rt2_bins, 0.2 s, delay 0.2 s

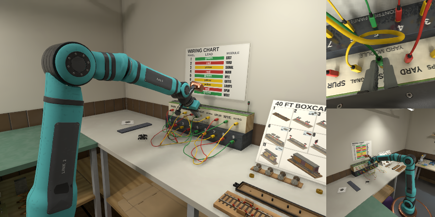R 759 -399 142, 60 -38 -71, 54 84 0, 11. Camera -335 -447 417, 95 22 -21, 22 -97 0

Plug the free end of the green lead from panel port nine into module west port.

0 131 126 128 128 128 128 255
